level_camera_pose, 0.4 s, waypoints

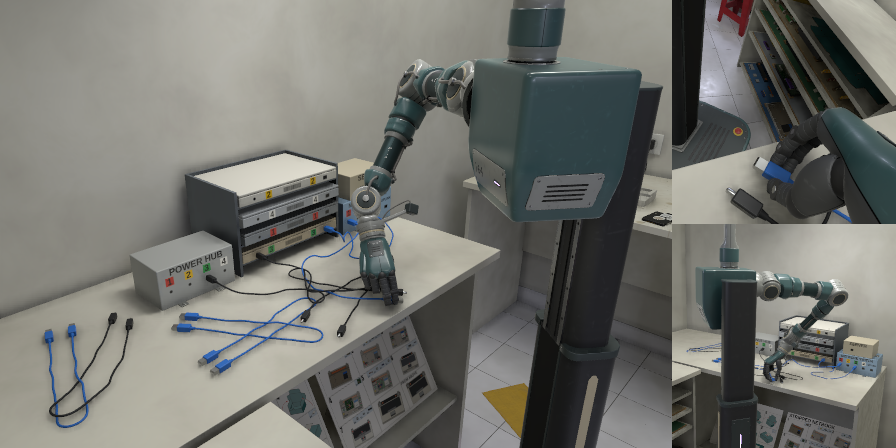R 118 624 1072, 18 98 0, 1 0 -100, 10, tips 15 34 124, 23 60 125, 6 58 124, -10 43 56, -22 42 51. Base. Camera 639, 0 38 92, 100 1 0
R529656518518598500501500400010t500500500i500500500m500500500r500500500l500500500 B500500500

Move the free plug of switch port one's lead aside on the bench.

R530656518518598500501500400014t500497500i500503500m500503500
